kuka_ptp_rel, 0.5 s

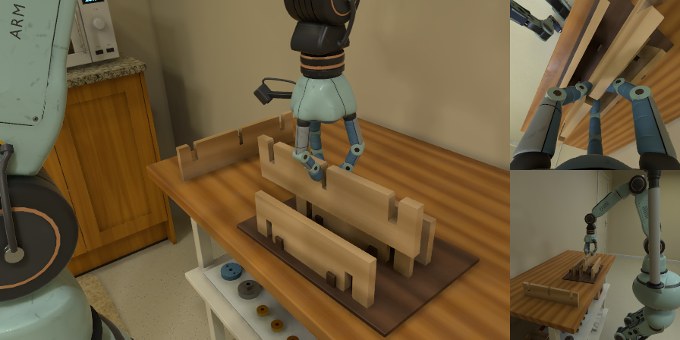R joints -20 7 116 -4 48 1, 369 135 996, 1 0 -100, 93 37 1, 22, tips 0 -13 147, 18 12 146, -19 11 146. Torso joints 254. Base. Camera 116 -414 1315, 23 86 -46, 95 -29 -7

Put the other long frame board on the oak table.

PTP_REL {A1 -6.59, A2 0.87, A3 -6.14, A4 -0.73, A5 5.75, A6 -12.60}
GRIP(6.9)
